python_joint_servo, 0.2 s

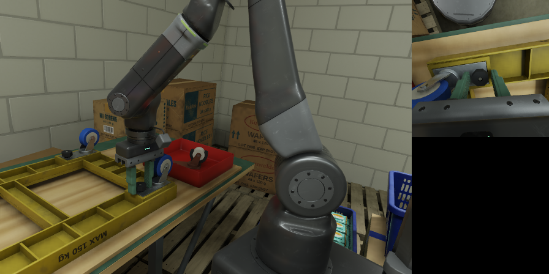R joints -33 29 109 0 42 -155, 407 145 78, 0 0 -100, -13 99 0, 40. Torso joints 464. Base. Camera -125 479 413, 66 -69 -30, -70 -71 8
arm.servo_j([-0.569, 0.515, 1.897, 0.001, 0.734, -2.706])
arm.gripper.move(0.040)
torso.move(0.464)
base.move(0.000, 0.000, 0.000)

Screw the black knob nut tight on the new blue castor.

arm.servo_j([-0.569, 0.515, 1.896, 0.002, 0.734, -2.705])
arm.gripper.move(0.000)
